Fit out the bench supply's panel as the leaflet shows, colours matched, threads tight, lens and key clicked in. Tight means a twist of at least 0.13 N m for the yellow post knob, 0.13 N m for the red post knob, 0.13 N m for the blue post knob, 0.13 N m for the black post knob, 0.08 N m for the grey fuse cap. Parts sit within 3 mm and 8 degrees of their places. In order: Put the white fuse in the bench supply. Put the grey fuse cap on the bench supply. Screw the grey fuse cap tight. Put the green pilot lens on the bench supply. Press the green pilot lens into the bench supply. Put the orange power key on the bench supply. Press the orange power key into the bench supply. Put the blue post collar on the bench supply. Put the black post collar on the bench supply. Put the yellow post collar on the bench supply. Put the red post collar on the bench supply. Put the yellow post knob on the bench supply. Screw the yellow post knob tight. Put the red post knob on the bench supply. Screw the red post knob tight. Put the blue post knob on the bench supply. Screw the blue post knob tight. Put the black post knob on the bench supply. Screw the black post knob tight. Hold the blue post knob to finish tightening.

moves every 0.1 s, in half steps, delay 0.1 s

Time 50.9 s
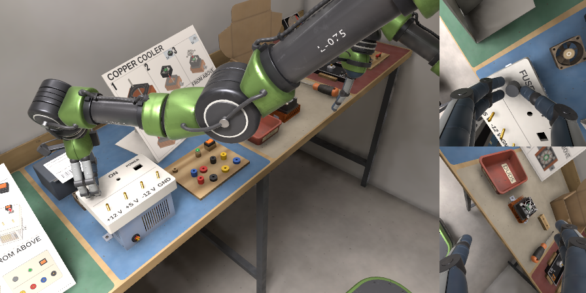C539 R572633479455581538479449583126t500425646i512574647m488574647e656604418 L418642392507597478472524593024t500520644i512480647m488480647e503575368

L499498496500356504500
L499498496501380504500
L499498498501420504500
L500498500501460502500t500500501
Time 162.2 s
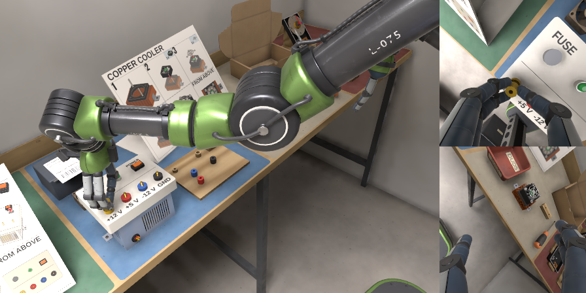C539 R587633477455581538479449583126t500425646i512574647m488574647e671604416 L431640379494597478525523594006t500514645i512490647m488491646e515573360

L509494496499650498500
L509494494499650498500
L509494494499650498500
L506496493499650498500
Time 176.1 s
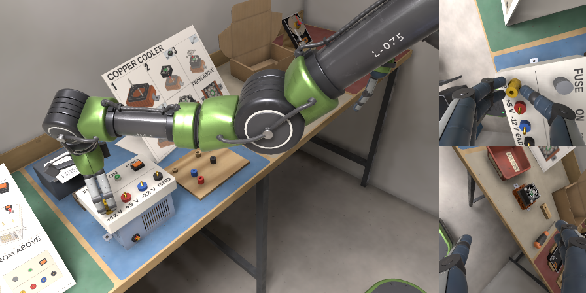C539 R587633476455581538479449583126t500425646i512574647m488574647e671604416 L430640378512597480449524583022t500520646i512481647m488481647e517575360

L499496498501400504500
L500498500501442504500
L501498502501476502500
hold
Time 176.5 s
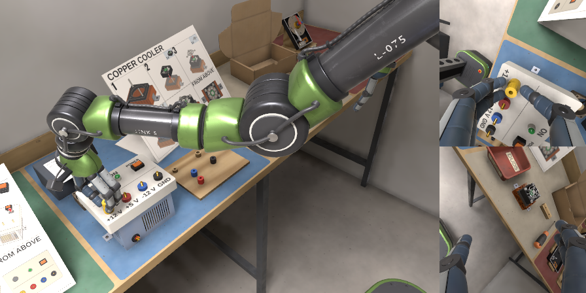C539 R587633476455581538479449583126t500425646i512574647m488574647e671604416 L429640378521597491411522540022t500520646i512481647m488481647e519577361

hold
hold
L504496499500502500500t500495500i500505500m500505500
L504496499500504500500i500506500m500506500
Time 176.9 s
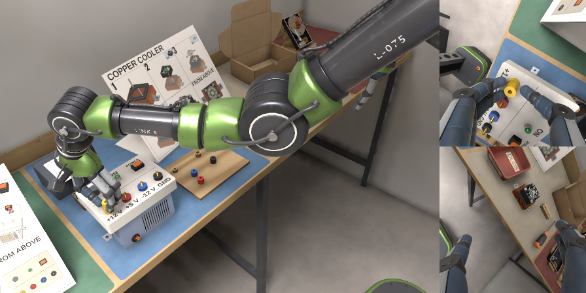C539 R587633476455581538479449583126t500425646i512574647m488574647e671604416 L429640378521597492410523537021t500520646i512481647m488482647e519577361

L504496499500508500500t500494500
L504498500500512500500t500494500i500506500m500506500
L504498500500524500500t500499500i500506500m500506500
L504498500500540500500i500506499m500501499
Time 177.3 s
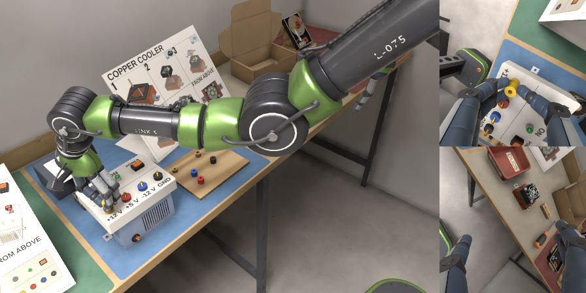C539 R587633476455581538479449583126t500425646i512574647m488574647e671604416 L429640378521597491411523540010t500515646i512487647m488487647e519577361

L507498501500574500500i500504499
L508498503500608500500t500488496i500507497m500508497
L508498503500632500500t500480491i500512494m500514494
L510498504500644500500t500476488i500515493m500517493
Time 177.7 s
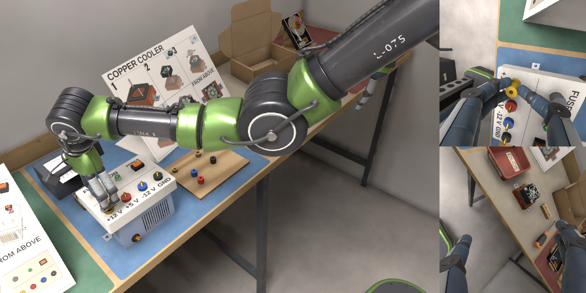C539 R587633476455581538479449583126t500425646i512574647m488574647e671604416 L430640378515597483434523572008t500514646i512490647m488489646e518576361

L512498502502648499500t500475487i500517492m500517492
L513496499502650499500
L512496497502652499500t500477488m500517492
L512496497502652499500
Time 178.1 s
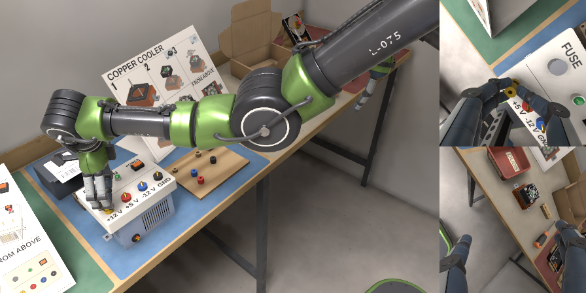C539 R587633477455581538479449583126t500425646i512574647m488574647e671604416 L430640379496597477515523596005t500512645i512491646m488490646e515573361

L511496496501650497500
L510496494499650498500
L510496492499650498500
L507496491499650498500
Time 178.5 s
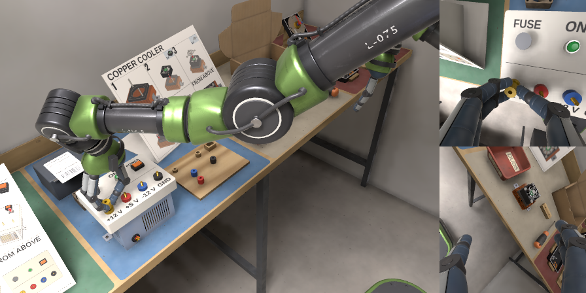C539 R587633477455581538479449583126t500425646i512574647m488574647e671604416 L431640379480597487580523555005t500512645i512491646m488490646e513570361

L507496491499650498500
L504496490497650499500
L503496490497650499500
L501494491497650499500
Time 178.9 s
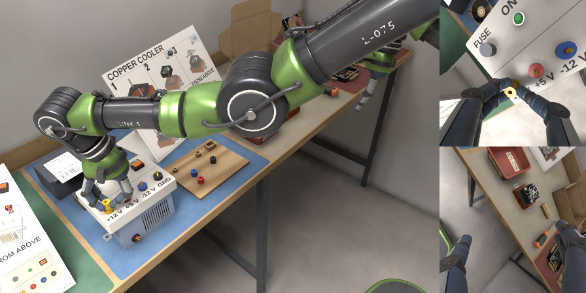C539 R587633476455581538479449583126t500425646i512574647m488574647e671604416 L431640378477597503597523490005t500512645i512491646m488490646e511568362

L501494491497650499500
L499494492498650501500
L497496493496650501500
L496494495496652501500
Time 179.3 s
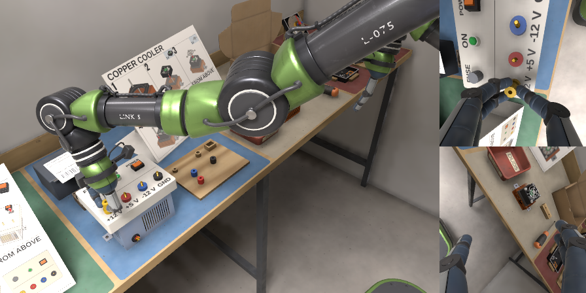C539 R587633476455581538479449583126t500425646i512574647m488574647e671604416 L431640377488597520551524418005t500512645i512491646m488490646e513569364

L496494495496652501500
L495494498498652501500
L496494500499650503500
L496496501499650503500
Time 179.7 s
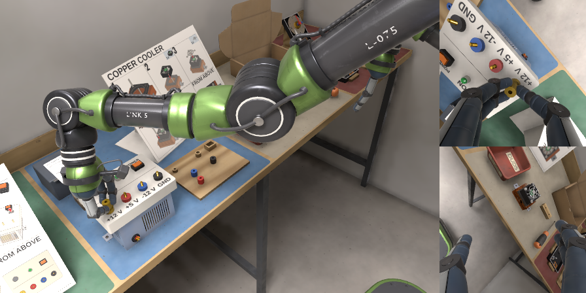C539 R587633476455581538479449583126t500425646i512574647m488574647e671604416 L430640377507597522475523406005t500512645i512491647m488490646e515573364

L497494503499650503500
L499494503499650503500
L500494504501650502500
L500494504501642502500
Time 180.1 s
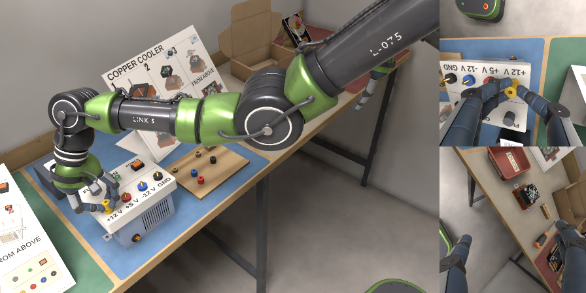C539 R587633476455581538479449583126t500425646i512574647m488574647e671604416 L430640378521597511415523453005t500512645i512491646m488490646e518576363

L501494504501604502500
L503494501501560502500i500518491m500517493
hold
L502494499501508502500
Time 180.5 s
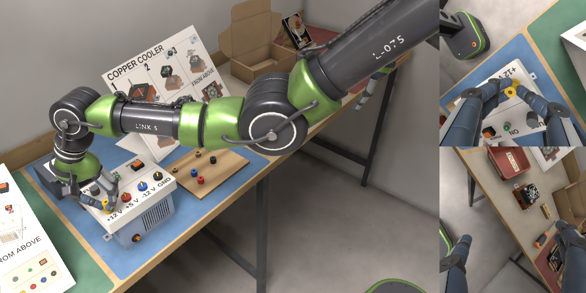C539 R587633476455581538479449583126t500425646i512574647m488574647e671604416 L429640378523597501403523495005t500512645i512491646m488490646e519577362

hold
hold
L504496499500494500500t500483492i500514493m500513494
L504496499500482500500t500494498i500505498m500505498
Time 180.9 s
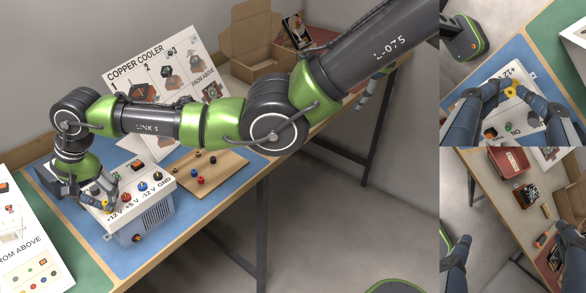C539 R587633476455581538479449583126t500425646i512574647m488574647e671604416 L429640378522597501403522496005t500512645i512491646m488490647e519577362

L506496498500446500500t500501500i500499500m500499500
L505496496500408500500t500502500i500498500m500498500
L506498493500378500500t500503500i500497500m500497500
L506498493500364500500t500503500i500496500m500496500
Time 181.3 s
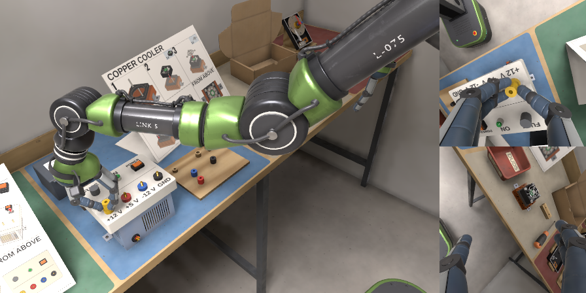C539 R587633476455581538479449583126t500425646i512574647m488574647e671604416 L430640378521597510411523460011t500516645i512489647m488487647e519577362

L509498494500358500500t500505500i500491500m500494500
L509498494498356501500t500505500
L507498497498356501500t500502500i500495500
L507498497497356499500i500499500m500499500
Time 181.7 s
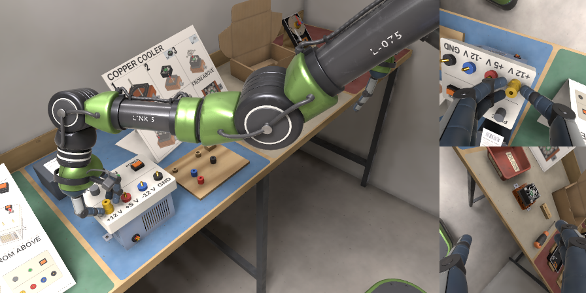C539 R587633476455581538479449583126t500425646i512574647m488574647e671604416 L430640377508597522464523410022t500521645i512481647m488481647e517574363

L507496497497356499500
L510496498499356498500
L508496499500356500500
L511498500500358500500
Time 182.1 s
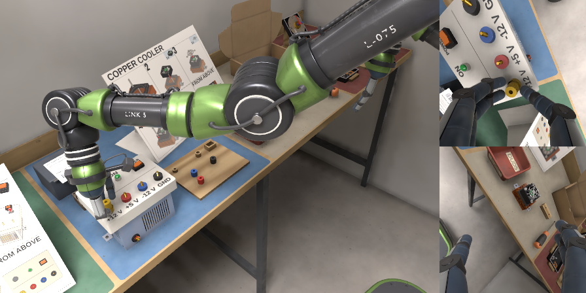C539 R587633476455581538479449583126t500425646i512574647m488574647e671604416 L431640377493597522529523407022t500520645i512481647m488481647e514571364

L509496501499358498500
L508496503499358498500
L508496503499356498500
L506496504500356500500
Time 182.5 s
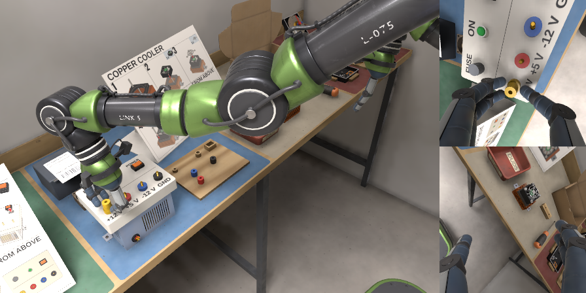C539 R587633476455581538479449583126t500425646i512574647m488574647e671604416 L431640378478597509589523462022t500520645i512481647m488481647e511568363

L506496504502356499500
L503498503502356499500
L503498503502356499500
L503496503502356499500
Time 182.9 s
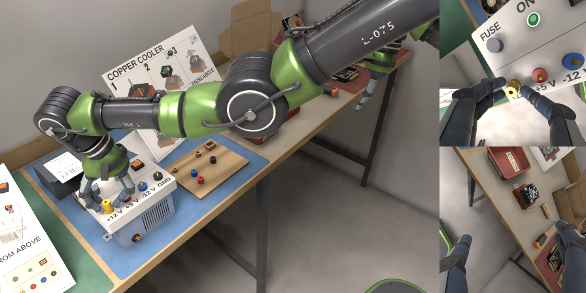C539 R587633476455581538479449583126t500425646i512574647m488574647e671604416 L431640378478597491590523536022t500520645i512481647m488481647e511568362

L501496504502356499500
L500496504502356499500
L500498504502356499500
L499498503502356499500
